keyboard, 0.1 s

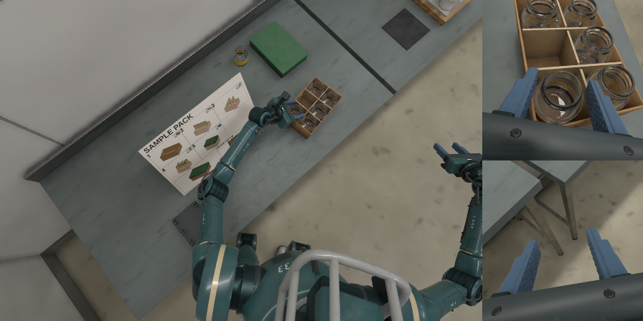R 722 951 259, -1 65 76, 100 -2 3, 55. L 220 1030 432, 74 56 37, 46 -1 -89, 55. Base. Camera 1121, 0 98 21, 100 0 0

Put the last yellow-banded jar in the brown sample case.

R> r7 L> a1 r14 s2
